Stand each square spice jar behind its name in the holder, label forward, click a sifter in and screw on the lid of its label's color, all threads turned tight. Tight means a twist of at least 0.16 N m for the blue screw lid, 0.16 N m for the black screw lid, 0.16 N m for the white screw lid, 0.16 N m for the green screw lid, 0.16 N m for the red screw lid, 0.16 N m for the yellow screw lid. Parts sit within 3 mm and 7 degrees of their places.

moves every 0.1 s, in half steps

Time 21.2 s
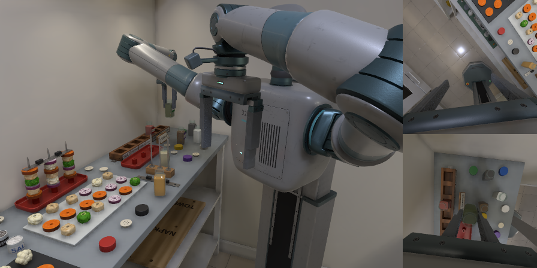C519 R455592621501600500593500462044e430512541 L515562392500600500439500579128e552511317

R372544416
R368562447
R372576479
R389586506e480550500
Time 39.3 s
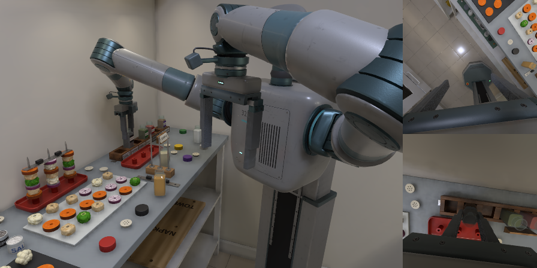C519 R410622581500600500535500594044e419517506 L516562392500600500439500579128e552511317

R504528499
R504514499
hold
hold
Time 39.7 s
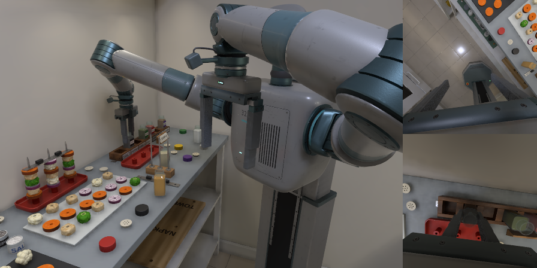C519 R410626581500600500535500594044e419518507 L516562392500600500439500579128e552511317

hold
hold
R503500500500500500510
R503500500500498500509
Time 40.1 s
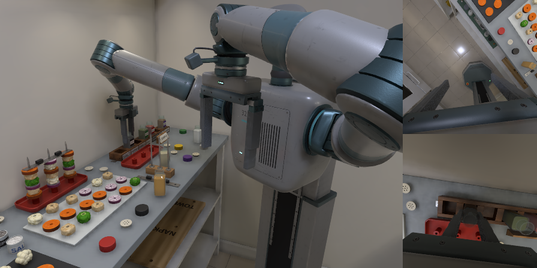C519 R410626581500600500535500594053e419518507 L516562392500600500439500579128e552511317

hold
hold
R503484500500500500500
R503462500
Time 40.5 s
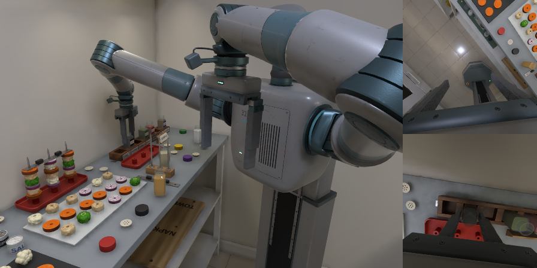C519 R410626581500600500534500594053e419518507 L516562392500600500439500579128e552511317

R506430501500502500500
R508398501
R524386509
R548396521500504500500e526444501
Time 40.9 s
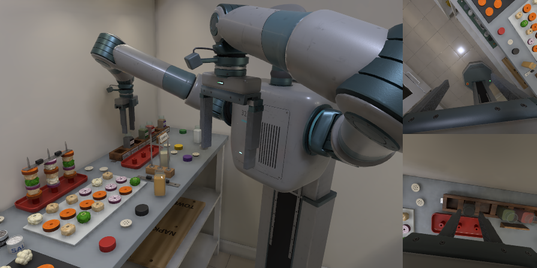C519 R412611582500600500535500594053e421512504 L516562392500600500439500579128e552511317

R580426537500506500500
R611462552500510500500
R634488562500512500503
R643504568500514500500
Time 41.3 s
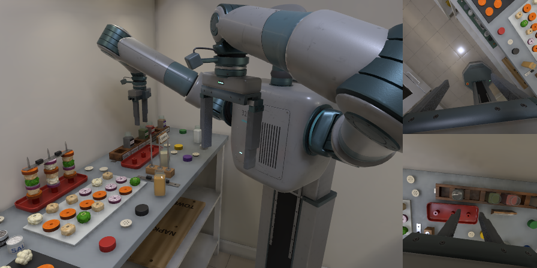C519 R429605590500600500540500592056e425506511 L516562392500600500439500579128e552511317

R648508567500516500504e522488589
R648510567500516500500e525494596
R649512566500516497503e527498600
R649512566500516497500e528508604
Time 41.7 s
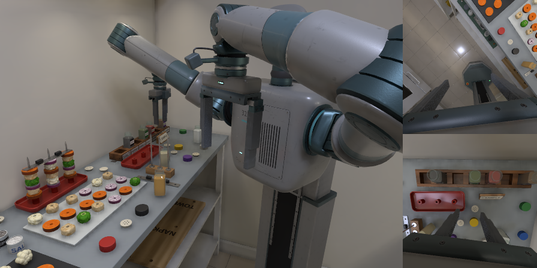C519 R451607601499600499548501588063e429504526 L516562392500600500439500579128e552511317

R649512568500514497500
R649512568502514499500
R649512568
R648512567500506500500
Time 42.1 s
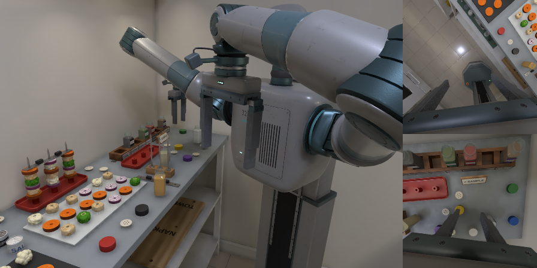C519 R475609612500600500553500584063e435506544 L516562392500600500439500579128e552511317

R640512563
R625512556
R602514543
R574516532
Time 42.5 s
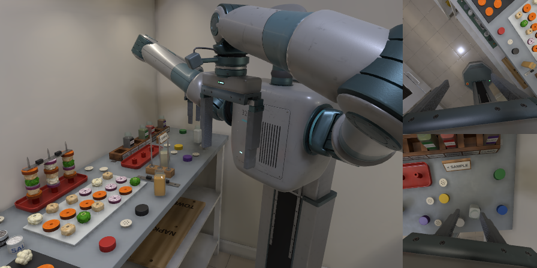C519 R493611621499600499554501584063e442512561 L516562392500600500439500579128e552511317

R547516520
R524510509502500499500
hold
R506500501
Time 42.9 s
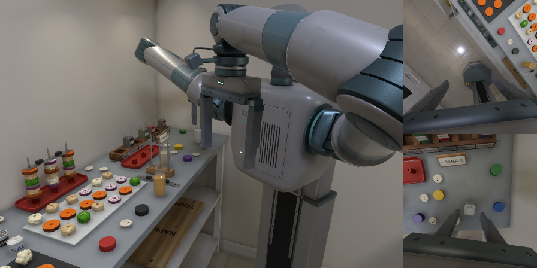C519 R497613623500600500554500584063e444515566 L516562392500600500439500579128e552512317

hold
hold
R503514500
R502532499
R502552499
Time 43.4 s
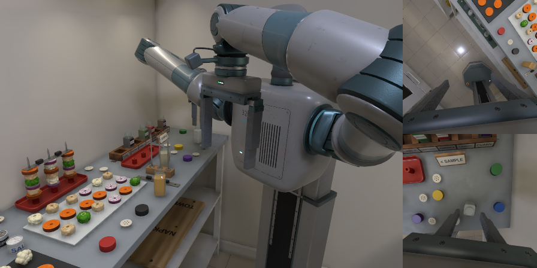C519 R497615623500600500554500584063e444516566 L516562392500600500439500579128e552511317

R503562498
R502560499
R503552498
R502538499
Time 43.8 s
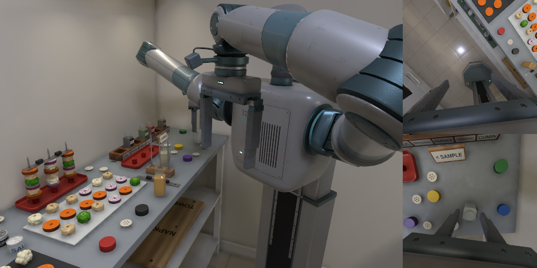C519 R497624623500600499554500584063e445520569 L516562392500600500439500579128e552511317

R503528500
hold
R503508500
hold
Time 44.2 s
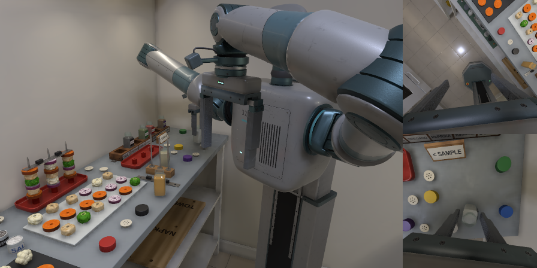C519 R497628623500600500554500584063e445521570 L516562392500600500439500579128e552511317

R504500499500500500476
hold
hold
R503498500500500500492
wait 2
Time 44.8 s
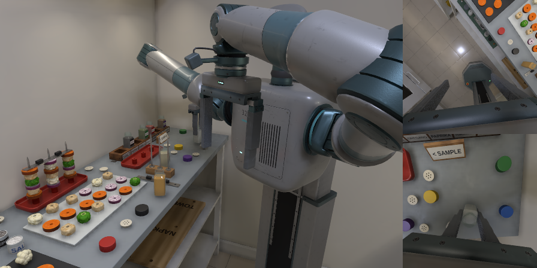C519 R497628623500600500554500584044e445521570 L516562392500600500439500579128e552511317

R487484490
R469470476
R439456448e476432431
R416450421e464420402
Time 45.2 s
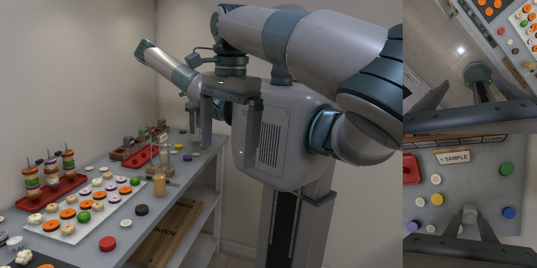C519 R491624618500600500554500584044e443517565 L516562392500600500439500579128e552511317

R402450399500502500500e459416378
R398452384500506500500
R398458377498520501500
R401462372498538501500
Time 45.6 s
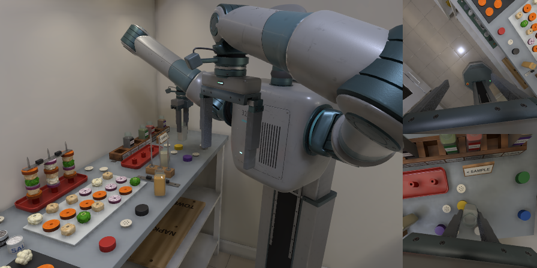C519 R475617600500600501559499581044e436504545 L516562392500600500439500579128e552511317

R402464369498554501500
R400466370498568501500
R395468374498578501500
R389470378498584501500
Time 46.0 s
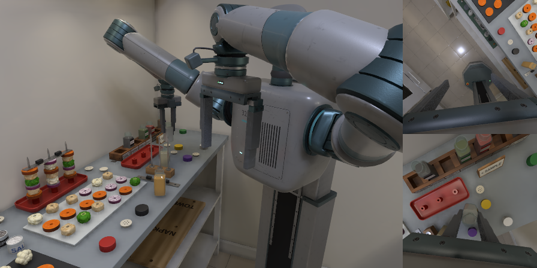C519 R461613583500600501581499559044e429501518 L516562392500600500439500579128e552511317

R379472388498590501500
R368476401498592501500
R357480422498590501500e483550360
R347488442497586502500
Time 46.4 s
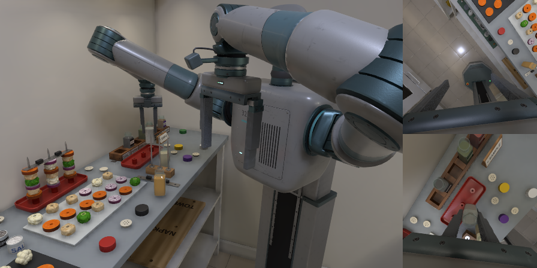C519 R437609565501600501600499508044e424507490 L516562392500600500439500579128e552511318

R343496468497576502500
R344508489500566503500
R358520507500552503500
R379532516500538503500
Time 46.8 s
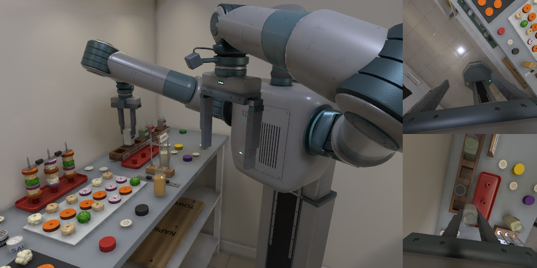C519 R413611563501600500596499473044e421518482 L516562392500600500439500579128e552511318

R415538516500524503500
R448538514500514503500
R474526509
R491512504e496508505
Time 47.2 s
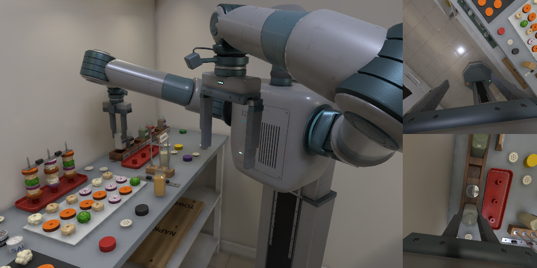C519 R404617564501600500594499466044e418525485 L516562392500600500439500579128e552511317

hold
hold
hold
hold
hold
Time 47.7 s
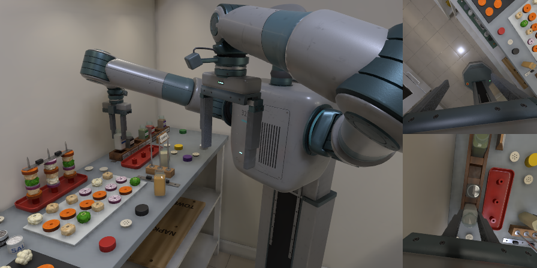C519 R404617565500600500594500465044e418525485 L516562392500600500439500579128e552511317

R502510499
R502526499
R502540499
R502544499
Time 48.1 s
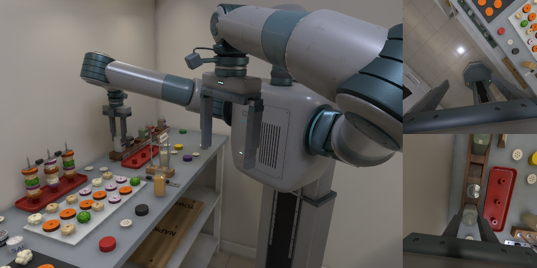C519 R404622564500600500594499465044e417527486 L516562392500600500439500579128e552511317

R503538500
R503528500
hold
hold
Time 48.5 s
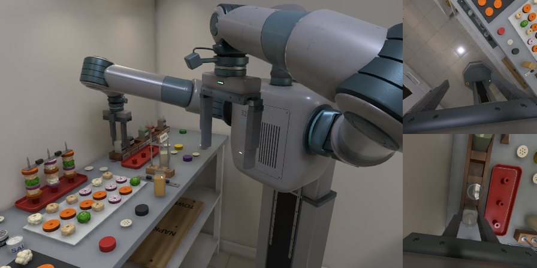C519 R404626565500600500594499465044e416530486 L516562392500600500439500579128e552511317

hold
hold
R502500499500500500510
R502500499500500500509
R503494500
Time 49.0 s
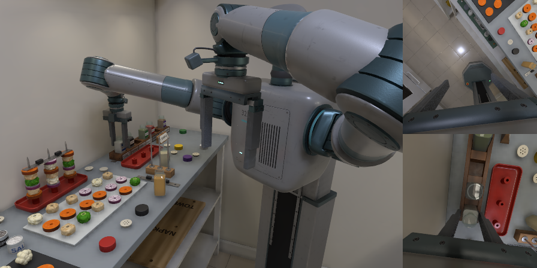C519 R404627564500600500594500465053e416530486 L516562392500600500439500579128e552511317

R503472500
R504444499e510468493
R502406489500496500500e519446478
R497378472500492500500e527432460
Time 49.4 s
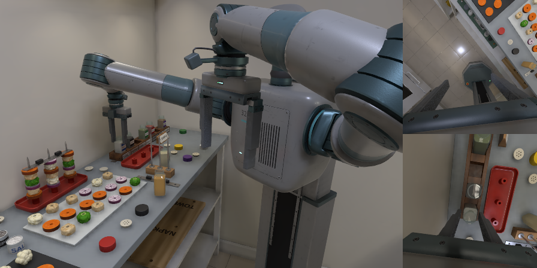C519 R404620564500600500594500466053e417526485 L515562392500600500439500579128e552511317

R490368443501482502500e537430432
R481374412503472500500e544434409
R471392384503460500500
R463408368504450499500
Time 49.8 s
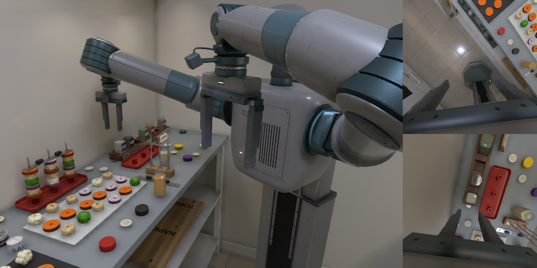C519 R401600553500600501598500478053e424515473 L516562392500600500439500579128e552511317

R456428358506440498500
R450442353507430500500e566478378
R443454350508424501500e568486384
R439460348510420503500e568490391
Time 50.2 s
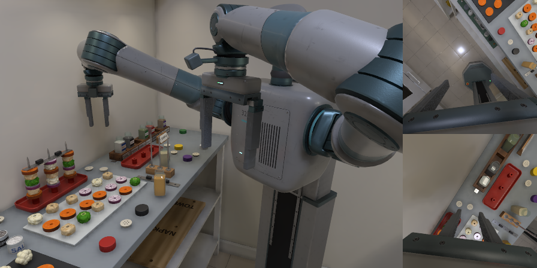C519 R393590530499600505599500514053e434511453 L516562392500600500439500579128e552511318

R434468349511418504500e566498401
R432474349511418504497e561502412
R427480350509418506500e555504426
R424482352508418507500e549506438
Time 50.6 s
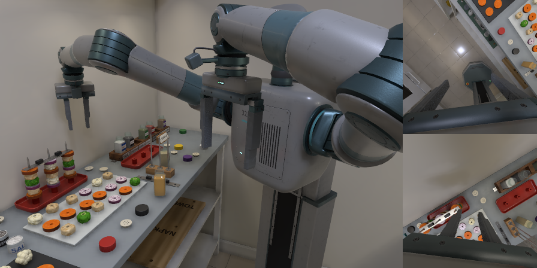C519 R382586506494599510583500556050e445510439 L516562392500600500439500579128e552511318

R421484352506422508500e540508450
R421486352503426508500e531510462
R420486353503432508500e520510473
R421486354502440506500e507516482
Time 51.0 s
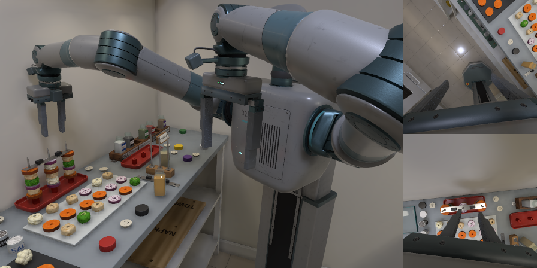C519 R369584482487599509553500585050e450511432 L516562392500600500439500579128e552511318

R421486354501456504500e494524489
R421488354500472503500e483532498
R422500356e469544506
R424518359e461554512
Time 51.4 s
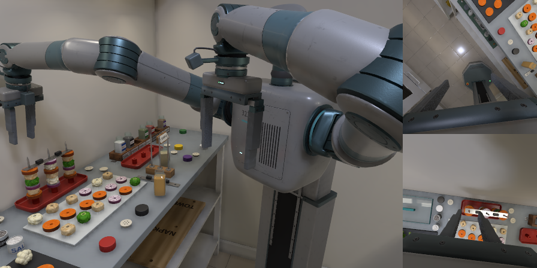C519 R358582461484598507536499593050e449515430 L516562392500600500439500579128e552511318

R434554375
R446590395
R461626422
R474648445
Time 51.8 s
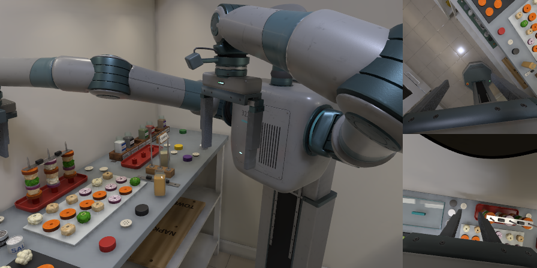C519 R347591441484598507534499594050e443527431 L516562392500600500439500579128e552511318

R485660466e476598495
R491662482e480594497
R497650492e483586500
R500634497e488580501
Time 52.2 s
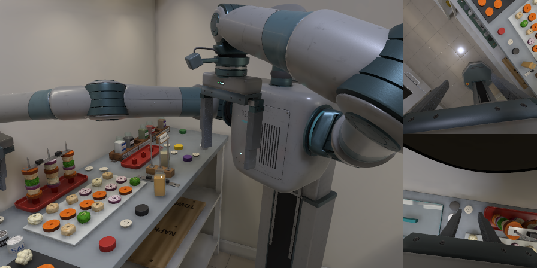C519 R344619435484598506534500594050e440542430 L516562392500600500439500579128e552511318

R501604502
R503576500
R501542502
R504520502
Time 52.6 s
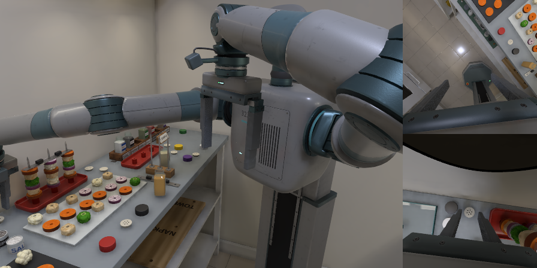C519 R344634435483598506535500594050e440550429 L516562392500600500439500579128e552511318

hold
hold
hold
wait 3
R500496503
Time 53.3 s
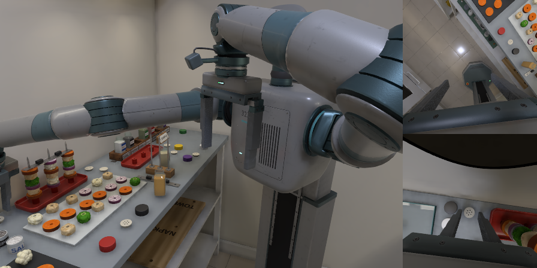C519 R344635435483598506535500594050e440551429 L516562392500600500439500579128e552511318

hold
hold
R502498503
hold
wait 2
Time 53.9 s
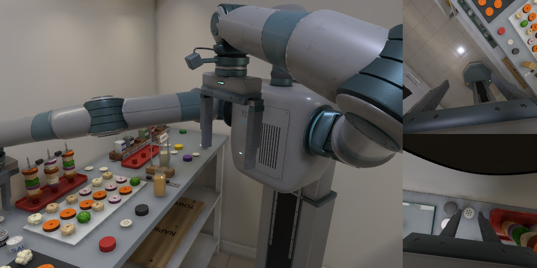C519 R344635435483598506535500594050e439551430 L516562392500600500439500579128e552511318

R502510499
R500522497
R500530497
R502528499
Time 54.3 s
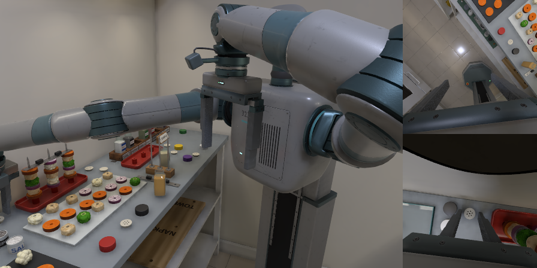C519 R344638435483598506535500594050e439553430 L516562392500600500439500579128e552511318

hold
hold
hold
R503500500500500500483
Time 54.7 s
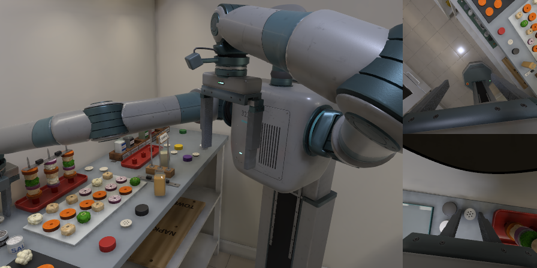C519 R344640435483598506535500594050e439554430 L516562392500600500439500579128e552511318

hold
hold
R502498503500500500496
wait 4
R503474500
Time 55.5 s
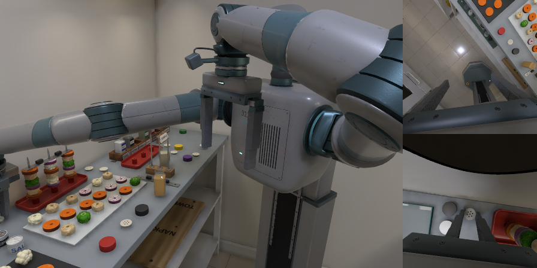C519 R344640435483598506535500594035e439554430 L516562392500600500439500579128e552511318

R504446502
R502402503e500444503
R506368508e502424503
R507344512e503412508
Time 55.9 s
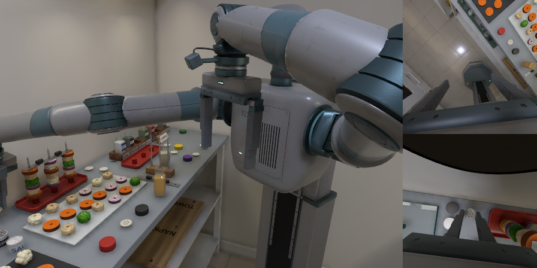C519 R344628435483598506535500594035e440547429 L516562392500600500439500579128e552511318

R512334519e509410508
R514332529e511410512
R521334542e512410513
R531346562e518410514
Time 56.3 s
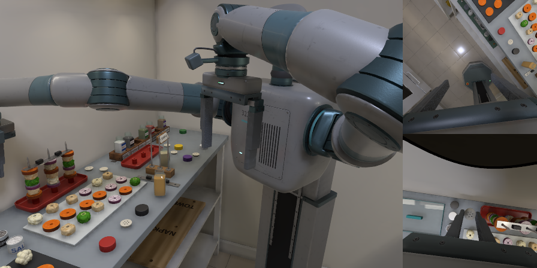C519 R346602438483598506534500594035e443531430 L516562392500600500439500579128e552511318

R542364583
R556404611
R564444632
R570480647e519452506
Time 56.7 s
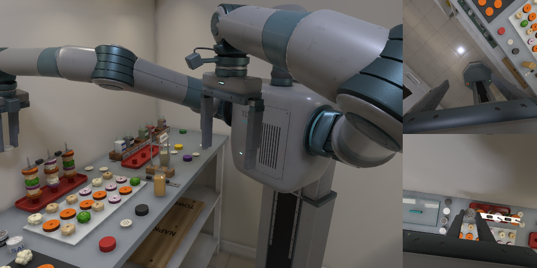C519 R352585451483598506534501594035e448518431 L516562392500600500439500579128e552511318

R572498653e511458512
R575508656e503460520
R576512658e496464528
R576512658e488466537
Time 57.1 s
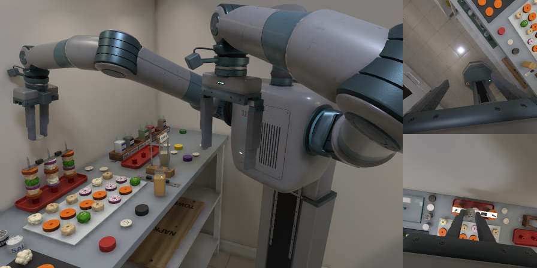C519 R364585478483598505534501594035e450510433 L516562392500600500439500579128e552511318

R576514658e481468544
R576512658e475466554
R576514658e471468562
R575514656e468468571
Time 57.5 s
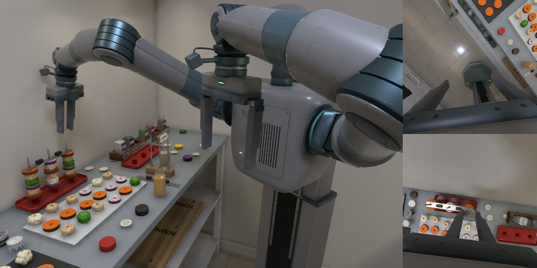C519 R375587503483598506534501594035e447504441 L516562392500600500439500579128e552511318

R576518655e464470579
R576520655e462472589
R576524655e460474597
R575530654e459480606
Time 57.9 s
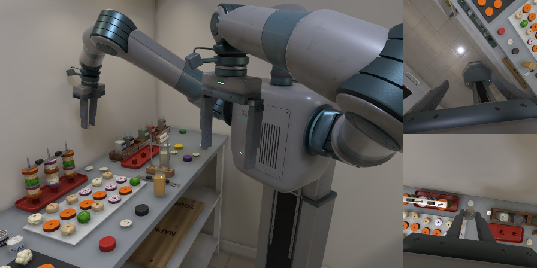C519 R386590528483598506534501594035e441498455 L516562392500600500439500579128e552511317

R573536650e459484616
R573546648
R570556640
R561568622
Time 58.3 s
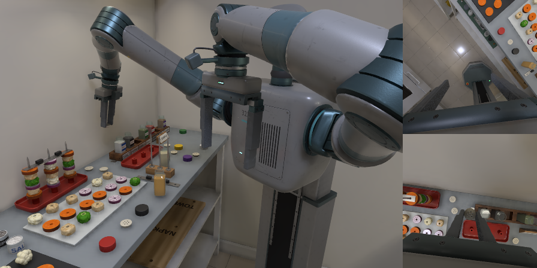C519 R397597551483598505534501594035e434495475 L516562392500600500439500579128e552511317

R549576596
R534572562
R522560536
R512536516
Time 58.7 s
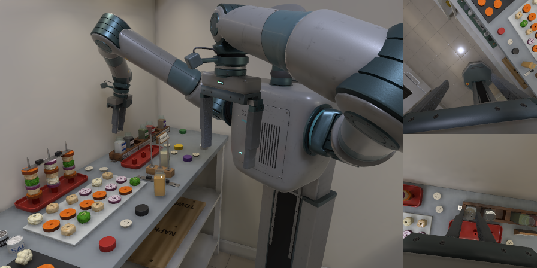C519 R403609564483598506534500594035e429499488 L516562392500600500439500579128e552511317

hold
hold
R503500500
hold
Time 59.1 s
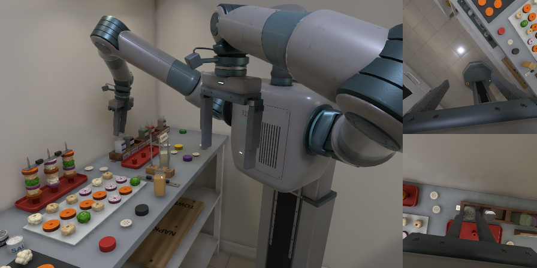C519 R404611565483598506535500594035e428500490 L516562392500600500439500579128e552511317

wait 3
R503496498
hold
hold
R505500496
R506504495e501498502
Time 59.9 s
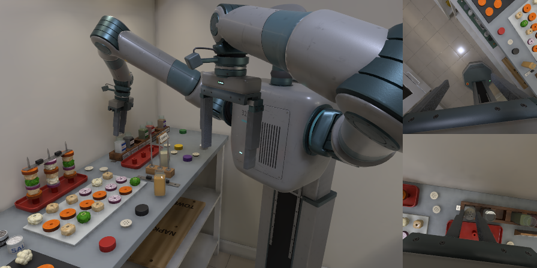C519 R404611565483598506535500594035e428500490 L516562392500600500439500579128e552511317

R506508495
R506512498
R504512499
R503512500
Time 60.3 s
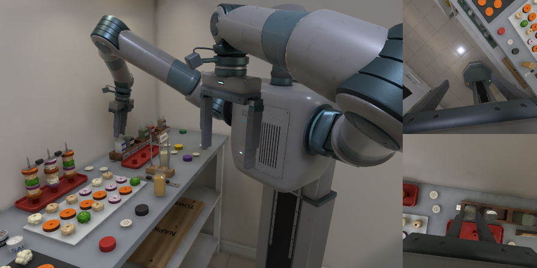C519 R404613564483598506535500594035e428500490 L516562392500600500439500579128e552511317

hold
R503504500500500500510
R504500499500500500509
hold
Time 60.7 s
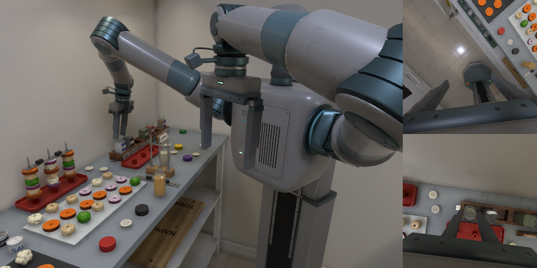C519 R404615564483598506535500594044e428501491 L516562392500600500439500579128e552511317

hold
R502496499499500498500
R500486500496500491500
R500478500492500483500
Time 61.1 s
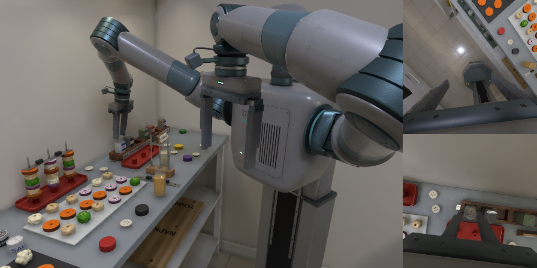C519 R404614564486599505535500594044e427501491 L516562392500600500439500579128e552511317

R501478502489500476500
R503486500490500473500
R506494501493500478500
R504496499
